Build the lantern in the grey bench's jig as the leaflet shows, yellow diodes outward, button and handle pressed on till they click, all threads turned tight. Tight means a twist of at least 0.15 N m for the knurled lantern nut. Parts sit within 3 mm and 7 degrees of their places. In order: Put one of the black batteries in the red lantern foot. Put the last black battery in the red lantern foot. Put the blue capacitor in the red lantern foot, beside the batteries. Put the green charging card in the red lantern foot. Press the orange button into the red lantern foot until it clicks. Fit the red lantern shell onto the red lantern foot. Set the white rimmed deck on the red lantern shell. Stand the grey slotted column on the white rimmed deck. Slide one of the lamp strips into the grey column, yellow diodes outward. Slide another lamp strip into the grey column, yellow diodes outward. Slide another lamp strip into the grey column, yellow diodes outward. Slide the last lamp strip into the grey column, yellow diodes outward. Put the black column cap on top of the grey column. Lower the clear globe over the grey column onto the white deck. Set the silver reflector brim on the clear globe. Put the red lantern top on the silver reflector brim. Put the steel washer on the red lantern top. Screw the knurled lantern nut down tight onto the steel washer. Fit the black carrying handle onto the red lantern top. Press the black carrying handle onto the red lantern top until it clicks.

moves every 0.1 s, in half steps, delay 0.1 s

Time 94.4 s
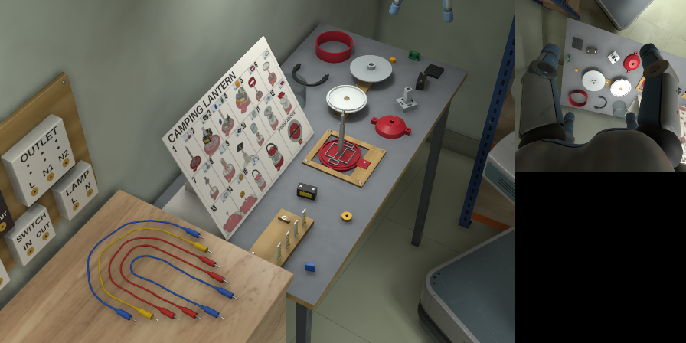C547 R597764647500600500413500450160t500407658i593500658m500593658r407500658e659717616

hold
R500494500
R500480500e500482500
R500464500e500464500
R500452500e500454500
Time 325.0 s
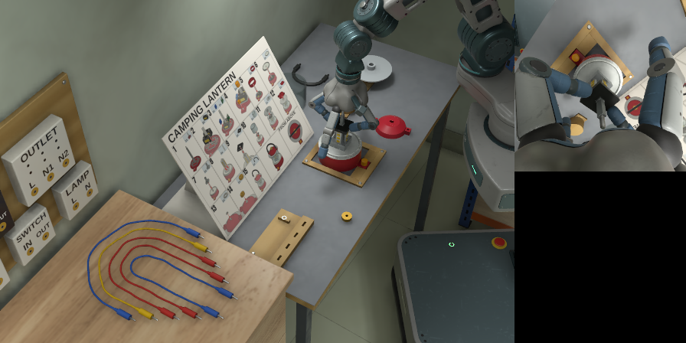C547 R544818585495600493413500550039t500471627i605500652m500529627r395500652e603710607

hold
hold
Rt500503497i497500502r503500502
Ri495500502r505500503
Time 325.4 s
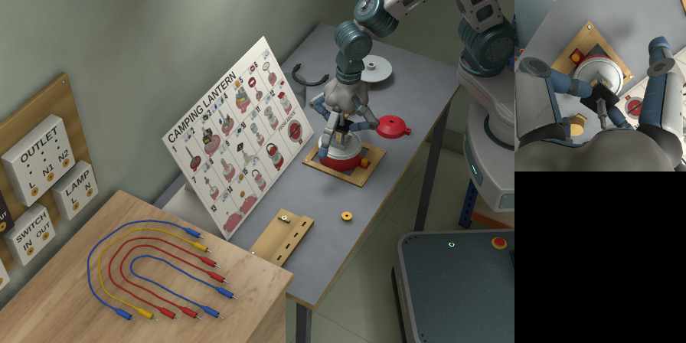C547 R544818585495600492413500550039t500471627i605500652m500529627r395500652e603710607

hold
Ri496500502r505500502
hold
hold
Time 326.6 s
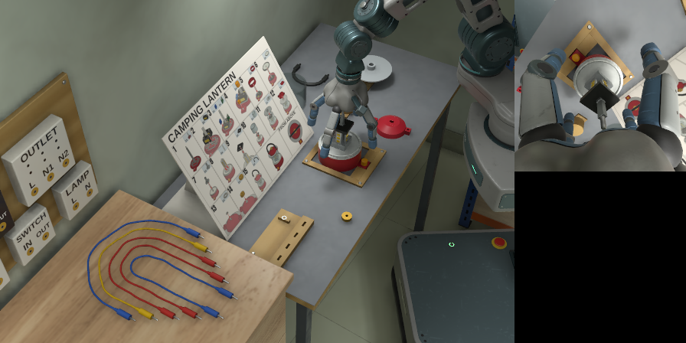C547 R544818585495600492413500550154t500412659i594500657m500585659r406500657e603710607

hold
R500492500t500510499i488500500m500491499r512500500
R500480500i488500500m500489500r512500500
R500462500t500510500i489500500r511500500
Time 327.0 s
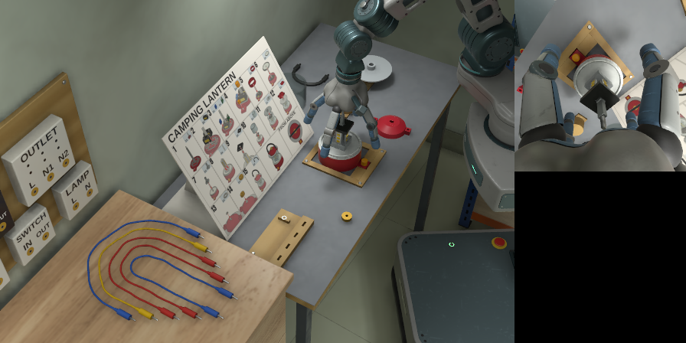C547 R544818585495600492413500550160t500409658i592500658m500591658r409500658e603710607

R500448500t500511499i490500499m500490499r510500499
R500450500t500511500i489500500m500490500r511500500
R500462500t500511500i489500500m500490500r511500500
R500480500t500512500i488500500m500489500r511500500
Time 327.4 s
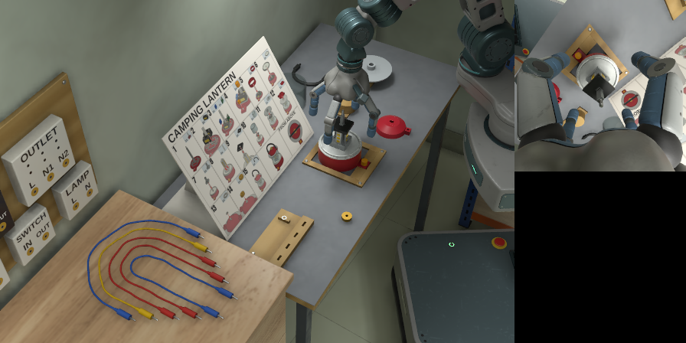C547 R544809585495600492413499550132t500425658i577500658m500576658r423500658e608708608

R500492500t500505500i489500500m500490500r511500500
Rt500504500i496500500m500497500r504500500
Rt500503500i496500500m500496500r504500500
Rt500502500m500499500
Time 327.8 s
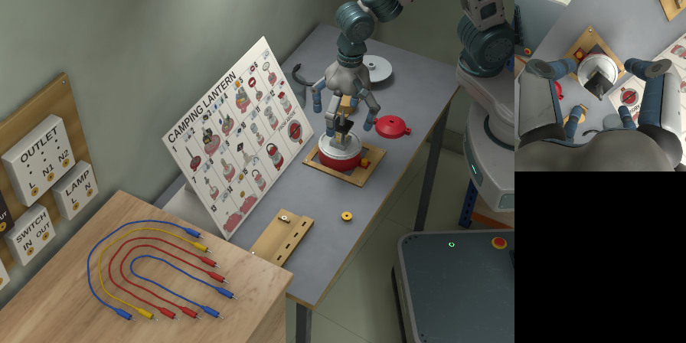C547 R544806585495600492413500550112t500435658i565500658m500566658r435500658e609708608

Rt500505500i492500500m500493500r507500500
R498500502t500501500i498500500m500499500r502500500
R495498519500496502500m500498500
R489494541500490502500i502500500
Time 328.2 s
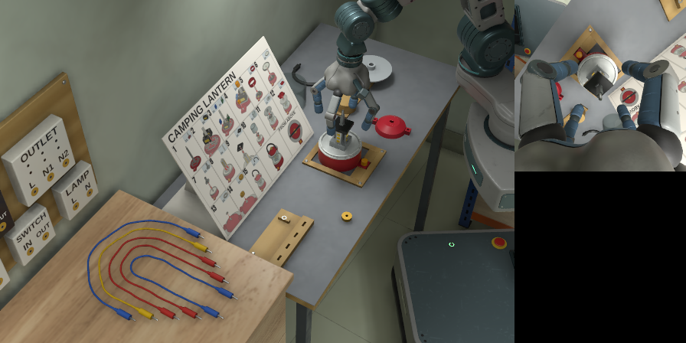C547 R544806586495600492413500550105t500438658i560500658m500562658r439500658e608708608

R483490572500480502500
R475488596501470504500
R472486611501462506500
R469488618501458506500
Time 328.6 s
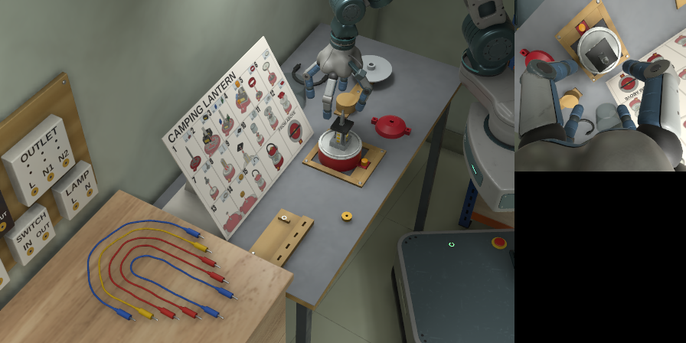C547 R540804602494599492406497534106t500438658i562500658m500562658r438500658e609708613

R461492615501454506500
R452500613501454506500
R437512599499454506500
R425526586499456506500e427552546
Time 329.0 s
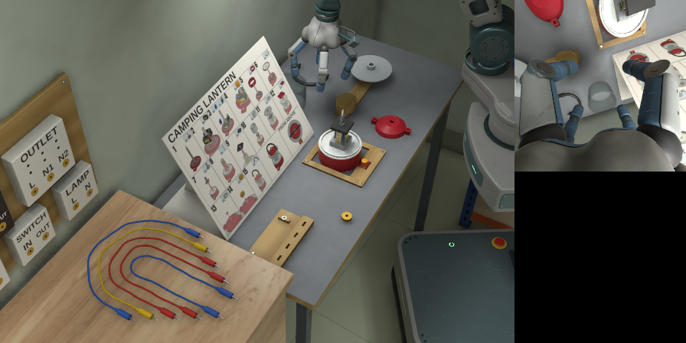C547 R531803626493599489400493501106t500438658i562500658m500562658r438500658e603712622

R418544562499462506500e422562539
R424554541501470506500e426562528
R449548520501480504500
R475536507501490504500
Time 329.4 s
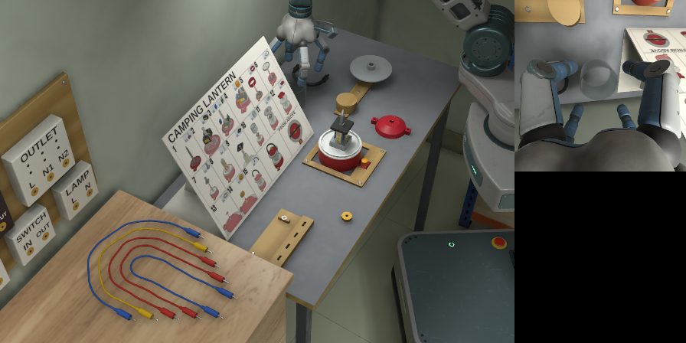C547 R515812638494599486404490476106t500438658i562500658m500562658r438500658e587724630

R492520500
R498508498500500502500
hold
hold
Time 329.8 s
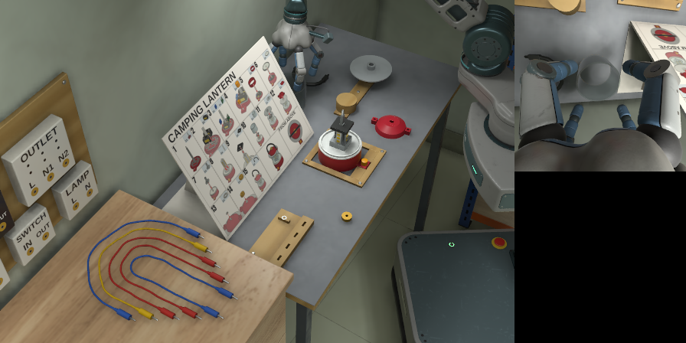C547 R513816639493599486404489473106t500438658i562500658m500562658r438500658e584727631

R500498498
hold
hold
R500500498
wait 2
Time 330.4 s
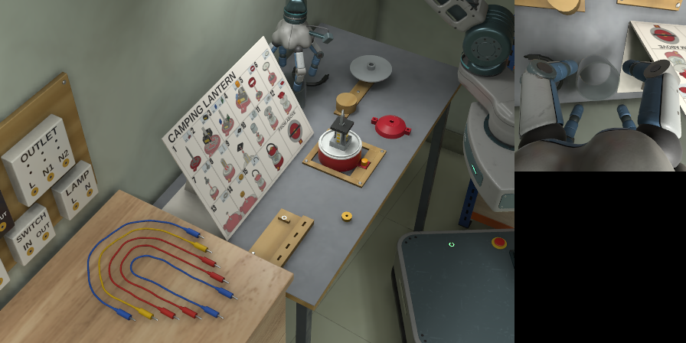C547 R513815638493599486404489473106t500438658i562500658m500562658r438500658e584727631

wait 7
R502500502
hold
hold
hold
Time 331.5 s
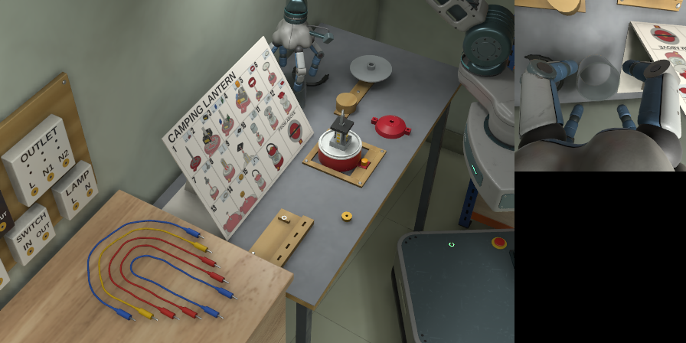C547 R514815639493599486404489473106t500438658i562500658m500562658r438500658e584727631

R500514500
R500528500500502500500
R500540500500504500500
R500542500
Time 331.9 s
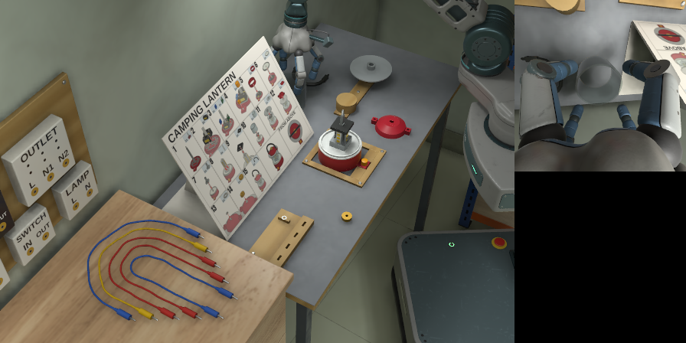C547 R514819638493599486404489474106t500438658i562500658m500562658r438500658e583728631

R500536500
R500524500
R500512500502502500500
hold
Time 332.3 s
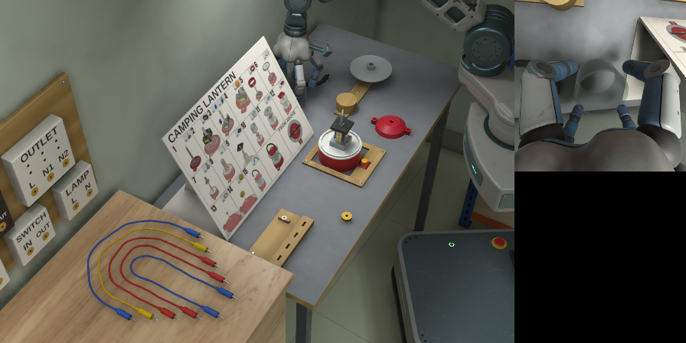C547 R514826638493599486404489475106t500438658i562500658m500562658r438500658e582731632

R500500500500500500500
hold
hold
Rt500511500i489500500m500489500r511500500
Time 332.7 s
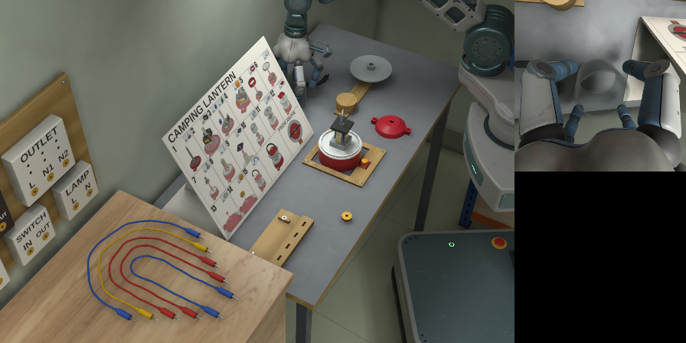C547 R514826639493599486404489475106t500438658i562500658m500562658r438500658e581731632

hold
Rt500501500i498500500m500499500r502500500
Rt500504499i492500499m500493499r508500499
Rt500508498i485500497m500485497r514500497
Rt500515498i478500496m500478496r521500496
